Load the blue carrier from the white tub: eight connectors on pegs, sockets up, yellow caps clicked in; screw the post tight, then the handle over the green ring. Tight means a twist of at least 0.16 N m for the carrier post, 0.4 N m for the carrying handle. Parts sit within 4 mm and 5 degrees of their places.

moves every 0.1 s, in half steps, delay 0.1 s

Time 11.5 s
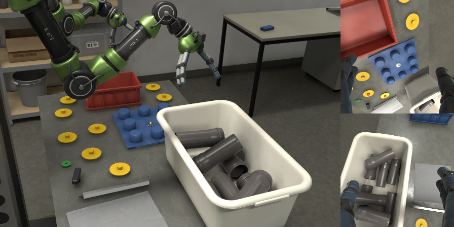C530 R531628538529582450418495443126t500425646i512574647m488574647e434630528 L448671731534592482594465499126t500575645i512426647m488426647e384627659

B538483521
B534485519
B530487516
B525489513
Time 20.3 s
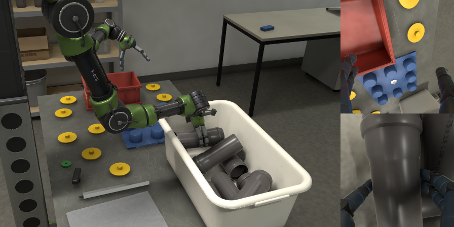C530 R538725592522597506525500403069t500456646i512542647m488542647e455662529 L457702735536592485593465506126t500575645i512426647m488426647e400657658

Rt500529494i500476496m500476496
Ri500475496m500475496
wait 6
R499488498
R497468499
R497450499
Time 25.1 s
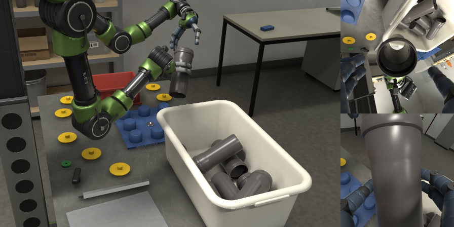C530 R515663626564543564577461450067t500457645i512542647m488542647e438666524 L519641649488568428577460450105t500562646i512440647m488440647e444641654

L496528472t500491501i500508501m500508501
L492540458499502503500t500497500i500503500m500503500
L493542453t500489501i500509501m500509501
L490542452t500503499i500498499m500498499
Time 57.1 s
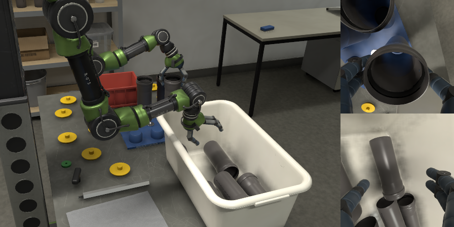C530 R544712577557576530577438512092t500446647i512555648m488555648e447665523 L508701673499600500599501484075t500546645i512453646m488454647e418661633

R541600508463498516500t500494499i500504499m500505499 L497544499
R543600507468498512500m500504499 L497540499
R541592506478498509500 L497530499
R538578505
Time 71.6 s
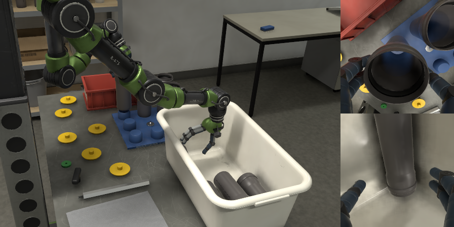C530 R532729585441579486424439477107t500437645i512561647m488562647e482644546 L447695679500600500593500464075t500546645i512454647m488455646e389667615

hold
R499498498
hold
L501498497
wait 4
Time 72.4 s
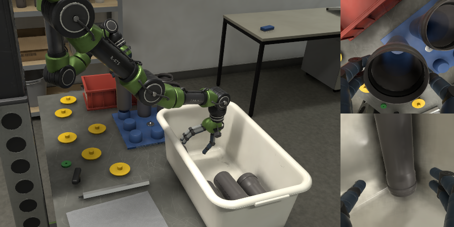C530 R532729585441580485424439477107t500437645i512561647m488562647e482644546 L448695679500600500593500464075t500546645i512454647m488455646e389667616

R493500494502498495500t500509500i500493500m500492500 L499510496501500502500
R485502489504496488500t500512500i500489500m500489500 L500522494501500504500
R469510480505494481500t500512500i500489500m500489500 L499534492
R456520476507492478500t500501500i500500499m500500499 L500540494
R453534477t500508500i500494500m500494500 L499544496
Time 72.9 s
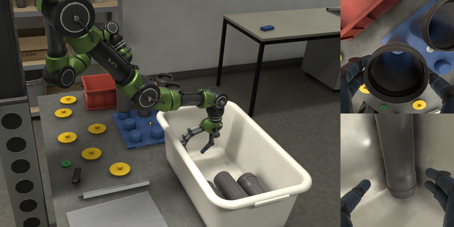C530 R530730583447584486421445474086t500448645i512552647m488551647e472652541 L448699679498600500593501464075t500546645i512454647m488455646e388667614

R457546482t500503500i500497500m500497500 L499546498
R467550487t500508500i500494500m500494500 L499546498
R472546489502500499500t500518499i500485500m500485500 L499544498
R477538492t500499500i500498500m500499500 L499532498
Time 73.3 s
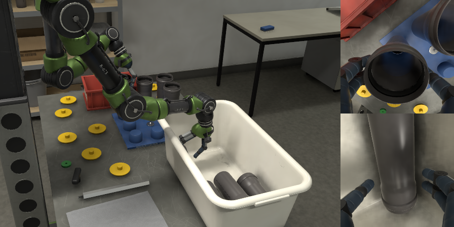C530 R524736581452586486418450471079t500452646i512549647m488549647e467656538 L448705678498600500593501464075t500546645i512454647m488455646e387667613

R480532493t500495500
R484522493i500506500
Rt500495500
hold
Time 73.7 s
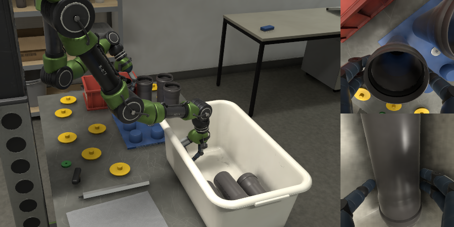C530 R521742580452587487418450471076t500453646i512546647m488546647e465657537 L448709678498600500593502464075t500546645i512454647m488455646e387667612

hold
Rt500501500
Rt500501500
Rt500508500i500492500m500492500 Lt500485499i500513499m500513499
Rt500512500i500488500m500488500 L497496499t500499500i500500501m500500501
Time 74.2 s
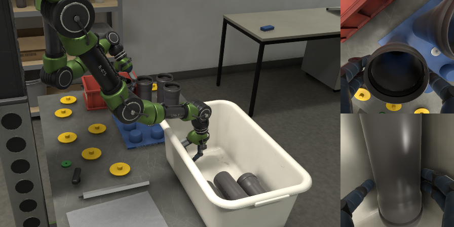C530 R521742579452587487418450471078t500452646i512546647m488547647e464657537 L448709678498600500593502464075t500546645i512454647m488455646e387667612

Rt500512500m500488500 Lt500501500i500499500m500499500
Rt500504500i500497500m500497500 L499494498t500502500i500497500m500497500
Rt500515498i500490499m500490499 L499486498t500503500i500497500m500497500
Rt500526494i500481497m500481497 L499472498t500508500i500493500m500493500
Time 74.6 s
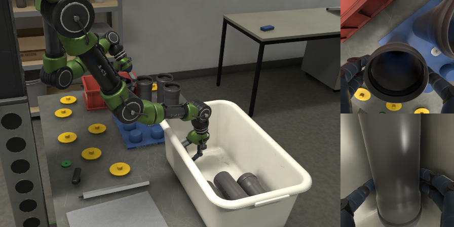C530 R521742579452587487418450471069t500456646i512543647m488543647e464657537 L448709678499600500593501464081t500549645i512450647m488451647e387667612

Rt500529493i500478496m500478496 L499456498t500513500i500489500m500489500
Rt500529493i500476496m500476496 L497440499t500510500i500492500
Ri500475496 L497432499
L497434499t500501500m500498500
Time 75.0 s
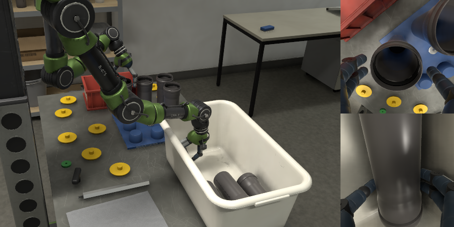C530 R521742579452587487418450471067t500459645i512543647m488543647e464657537 L448702678499600500593501464101t500560645i512441647m488442647e387667613

R497488499 L497448499
R498468501
R500450500 L499486498
R500440500
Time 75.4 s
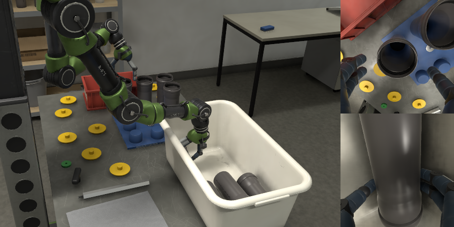C530 R521740580452587487418450471067t500459645i512543647m488543647e464657537 L448695679499600500593501464102t500560645i512441647m488441647e389667615

R499448496
R497466497
R499482498
hold
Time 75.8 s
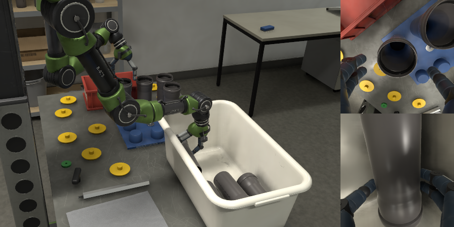C530 R521733579452587487418450471067t500459645i512543647m488543647e462659535 L448694679499600500593501464102t500560645i512441647m488441647e389667616

hold
hold
hold
hold
R504476499503502501500 L518484487495502498500t500502500i500498499m500498499
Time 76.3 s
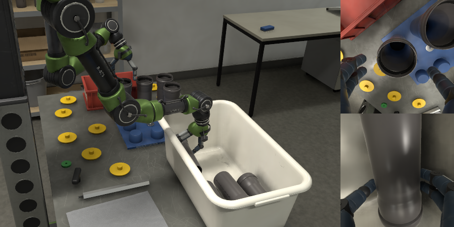C530 R521732580452587487418450471067t500459645i512543647m488543647e462659536 L448694679499600500593501464102t500560645i512441647m488441647e389667616

R512450498506504504500 L539470472489504494500
R519416499510506505500 L566450455480506488500i500498500m500499500
R523392500514506508500 L585436444475508484500i500499500
R525376503516506509500 L597426435469508482500
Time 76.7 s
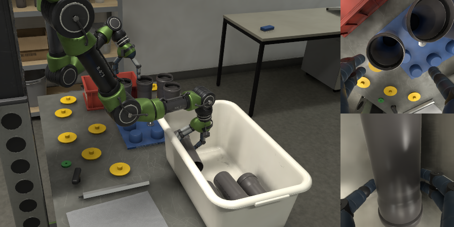C530 R523724580450586491419450471067t500459645i512543647m488543647e463658535 L454690674502600494592496462106t500562645i512439647m488439646e390667618

R524366506520504512500 L602420431467508481500
R521364509520502512500 L603418428466508479500
R518362512522500513500 L602416426466510479500
R515362518524500512500 L601414427466510479500
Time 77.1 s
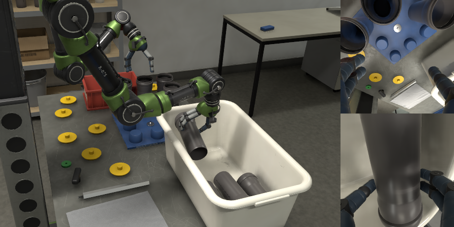C530 R527701582445583502421449467067t500459645i512543647m488543647e468656535 L473676662513596475589478460106t500562645i512439647m488439647e398666627

R510364526527498513500 L598412426465510481500
R505368536530496512500 L598412426465510481500
R498374550534492515500 L595410425465510481500
R491384566536490516500 L595412425465508481500
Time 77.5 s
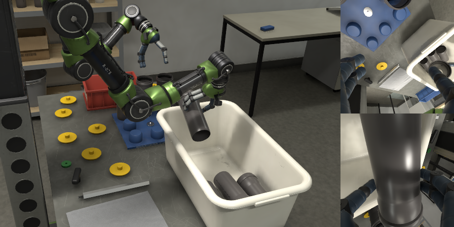C530 R528682586440579512424449459067t500459645i512543647m488543647e473654536 L487664651519589459584464460106t500562645i512439647m488439647e405665631

R483396579539488517500 L595412423465508481500
R476410588541488518500 L594416421466508483500
R473422592539488519500 L589420421468510484500
R473438581536488516500 L577432427472508487500
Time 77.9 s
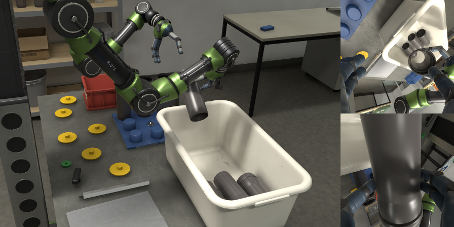C530 R526666599432569524432453444067t500459645i512543647m488543647e478649539 L503650639524578442578449464106t500562645i512439647m488439647e414662635

R478452566528492513500 L561448440477506490500
R483470541518494508500 L539466462
R491484521 L517482478492502495500
L505492492
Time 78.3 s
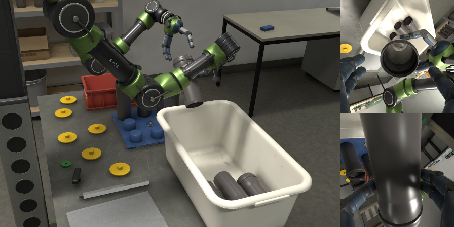C530 R523659610426561530438457434067t500459645i512543647m488543647e481646542 L513642630525569432575442468106t500562645i512439647m488439647e422660636

hold
hold
hold
hold
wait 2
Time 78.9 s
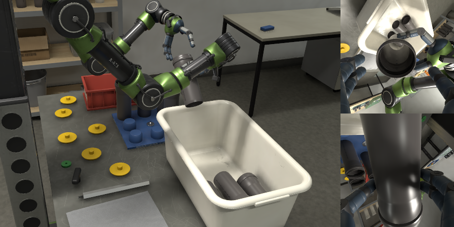C530 R523658610426560530438457434067t500459645i512543647m488543647e481646543 L513641629526568432574440469106t500562645i512439647m488439647e422659636

R499498498
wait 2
L502514484t500497500i500503500m500503500
L506528472499498498500t500494501i500505501m500504501
L512542459t500497500i500503500m500502500
L512544454t500493501i500505501m500505501
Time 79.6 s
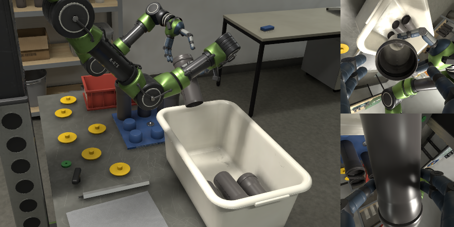C530 R523658610426560530438457434067t500459645i512543647m488543647e481646543 L514644627527568431574440469100t500559646i512442647m488442647e421660635

L514544454t500501500i500500499m500500499
L512538459i500499500
L508526471
L504514483
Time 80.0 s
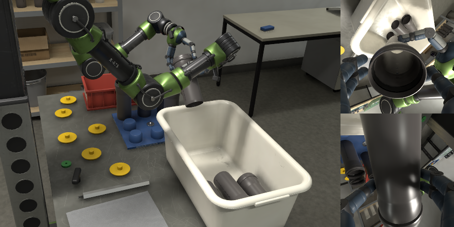C530 R523658610426560530438457434067t500459645i512543647m488543647e481646543 L517651620527568431574440469098t500558646i512443647m488443647e418662631

Lm500499500
hold
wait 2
Lt500493500i500508500m500509501
Lt500489500i500511500m500513501
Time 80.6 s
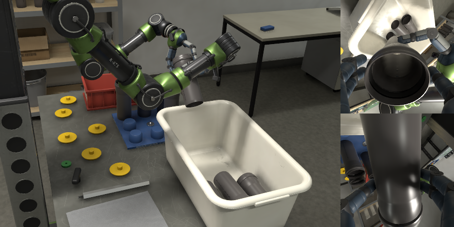C530 R523658610426560530438457434067t500459645i512543647m488543647e481646543 L517652619527568431574440470100t500559646i512442647m488442646e418662630

Lt500489500i500511500m500512500
Lt500489500i500511500m500511500
Lt500501500i500511500m500511500
Lt500496500i500502500m500503500
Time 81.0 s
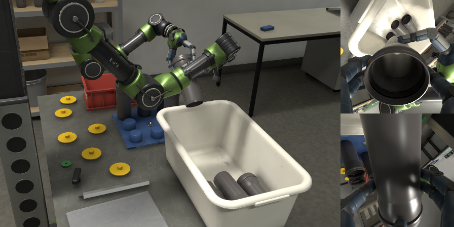C530 R523658610426560530438457434067t500459645i512543647m488543647e481646543 L517652619527568432574440470079t500549646i512453647m488453647e418662630

Lt500485498i500510499m500510499
Lt500471496i500516498m500517498
Lt500469495i500521498m500521497
Lt500470495i500524497m500525497
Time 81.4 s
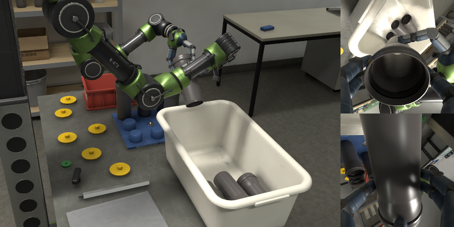C530 R523658610426560530438457434067t500459645i512543647m488543647e481646543 L517652619527568432574440469076t500547645i512454647m488454647e418662630

Li500525497
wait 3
R499498496t500521497i500481497m500481497
Rt500507500i500493500m500494500
R500496496t500499500i500501500m500501500
R504494494t500498500i500502500m500502500
R519482488t500498500i500504500m500504500
R537468484t500497500i500505500m500505500 L497498503
R559450475t500486500i500512500m500512500 L497492520508496503500
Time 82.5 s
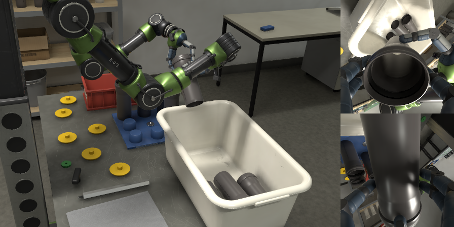C530 R524658609426560530438457434072t500456645i512545647m488545647e482646543 L517652619527568432574440470075t500546645i512454647m488454647e418662630

R573438468501504502500t500481500i500517500m500517500 L494486541514492508500
R582434458504512509500i500513499m500513499 L492480569524488512500
R580440452505522519500t500492500i500507499m500507499 L491478587532486516500
R569456452506530528500 L490488596537484518500
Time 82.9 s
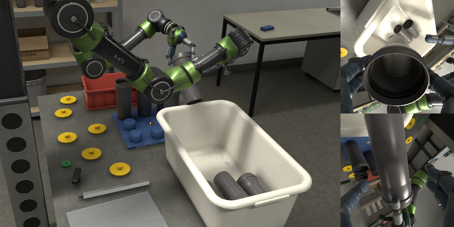C530 R534649605426559532438457435103t500439646i512560647m488560647e491639542 L517651624527572437577444468075t500546645i512454647m488454647e419661632

R554472456507534534500m500501500 L488504592538482522500
R538486464507536536500 L489530583538480522500
R526494468508538538500 L492554569539482524500
R520502473510538537500 L497582555539482524500
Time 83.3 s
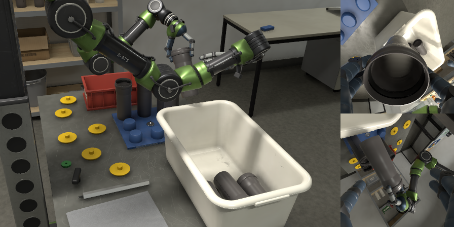C530 R545643599424545547435448444108t500437646i512562646m488562646e497635537 L515651640523586455585459466075t500546645i512454647m488454647e424659636

R517506472508538538500 L502604538540484525500
R516510475509536535500 L506622521537486524500
R512512476508536538500 L507630508537486524500
R512512476508536538500 L507632497534488521500
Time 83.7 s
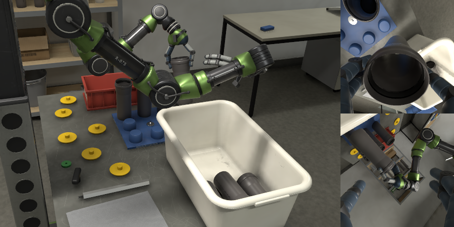C530 R548644595429525566437436456108t500437646i512562646m488562647e494639530 L516669648512597478593481468075t500546645i512454647m488454647e423660633

R511512479508536538500 L508628493533488519500
R511514479510536537500 L505612492527490515500
R509516479510536537500 L503588492522492513500
R509516479510534537500 L502556493516496507500
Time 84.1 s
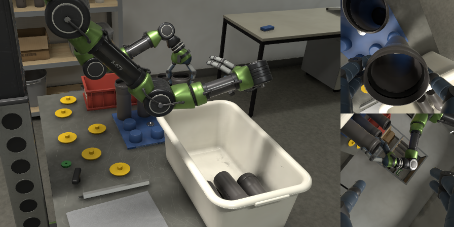C530 R551646592440508580443425465108t500437646i512562646m488562647e490644525 L517689648502600495596496472075t500546645i512454647m488454647e421661628

R509516479510534537500
R509518479510534537500
R509518479510536537500
R510518481509534539500
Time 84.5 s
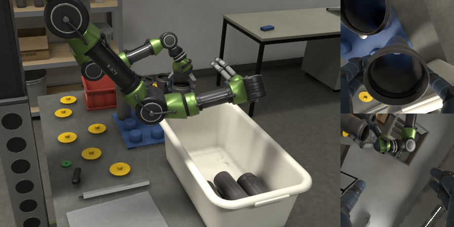C530 R553648589454494589452418470108t500437646i512562646m488562647e485648522 L517695647500600500596500473075t500546645i512454647m488454647e420661627

R510516481511534539500
R512518480511534539500
R512518480511534539500
R511518479511534539500
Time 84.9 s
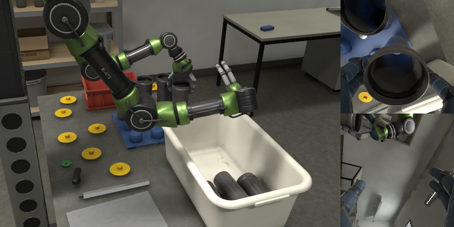C530 R556651586477480595467409473108t500437646i512562646m488562647e476654519 L517695647500600501596500473075t500546645i512454647m488454647e420662627

R509518479511534539500
R509520479512534538500
R509518479512534538500
R511520479512534538500
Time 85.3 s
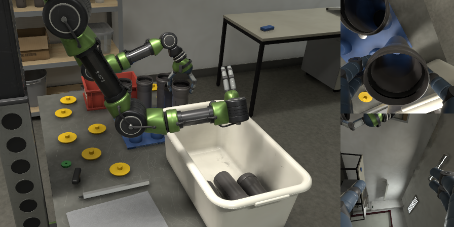C530 R559654582500472596482406472108t500437646i512562646m488562647e468659517 L517695647500600501596500473075t500546645i512454647m488454647e420661627

R511518479512534538500
R511520479512534538500
R511518479512534538500
R513520478512534538500
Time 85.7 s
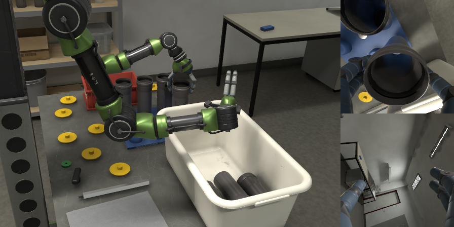C530 R561657579524468592497405468108t500437646i512562646m488562647e460662516 L517695647500600501596500473075t500546645i512454647m488454647e420661627

R513520478512534538500
R511520479514534537500
R509518479514532535500
R507512484510522526500
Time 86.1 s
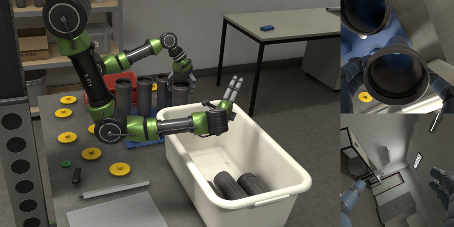C530 R564660576545469584509408462108t500437646i512562646m488562647e454664516 L517695647500600501596500473075t500546645i512454647m488454647e420661627

R503508490506512515500
hold
hold
hold
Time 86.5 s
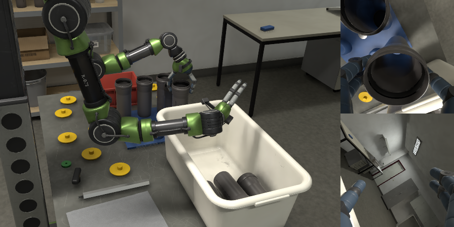C530 R566662573556472578515411457108t500437646i512562646m488562647e450665516 L517695647500600501596500473075t500546645i512454647m488454647e420661627

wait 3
R496496501 L496498501
hold
hold
R496498501
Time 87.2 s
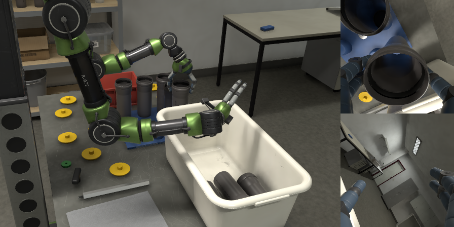C530 R565662574556472578515411457108t500437646i512562646m488562647e450665516 L517695647500600501596500473075t500546645i512454647m488454647e420661627

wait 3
R502506493504510511500
R505512485509520522500
R508518477513530534500
R510518475516534537500
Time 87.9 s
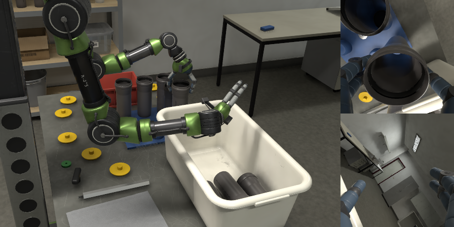C530 R566663572562474574518413454108t500437646i512562646m488562647e447665516 L517695647500600501596500473075t500546645i512454647m488454647e420661627

R511520474516534537500
R511522474518534536500
R511524474518534536500
R510524475518534536500
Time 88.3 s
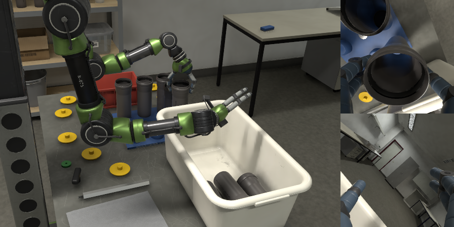C530 R568666569577481560525421444108t500437646i512562646m488562647e444666516 L517695647500600501596500473075t500546645i512454647m488454647e420661627

R510522475518534536500
R509522473518532536500
R509522473518532536500
R511524472518534536500
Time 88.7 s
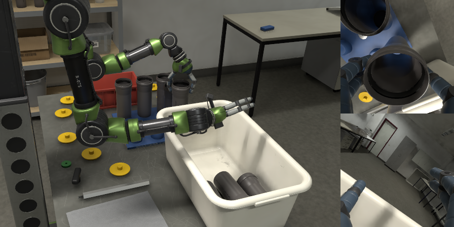C530 R571671564591494542528435430108t500437646i512562646m488562647e439666516 L517695647500600501596500473075t500546645i512454647m488454647e420661627

R508526471520534535500
R508526471520534535500
R508526471522534534500
R508526471521534533500
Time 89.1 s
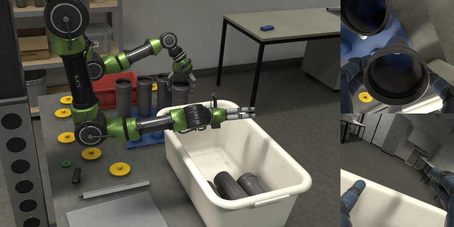C530 R573675559596508526526446420108t500437646i512562646m488562647e438667516 L517695647500600501596500473075t500546645i512454647m488454647e420661627

R508526471521536533500
R506526472521536533500
R506526472521536533500
R506528472521536533500
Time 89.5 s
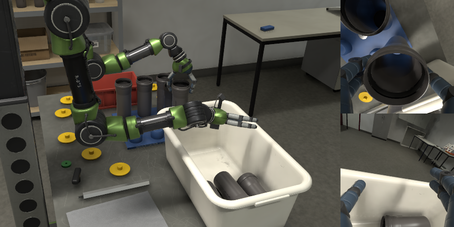C530 R574680554597523510518460410108t500437646i512562646m488562647e439666516 L517695647500600501596500473075t500546645i512454647m488454647e420661627

R507528474521536533500
R507528474521536533500
R504528473523536532500
R504528473523536532500
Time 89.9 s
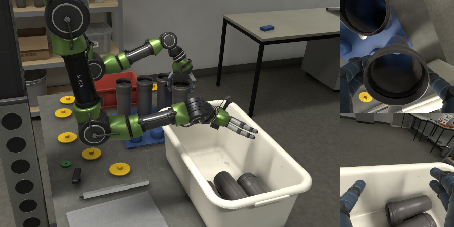C530 R576686549590542493504475403108t500437646i512562646m488562647e442666517 L517695647500600501596500473075t500546645i512454647m488454647e420661627

R503528473522536530500
R503526475522538530500
R501528476520538531500
R501528476520538531500
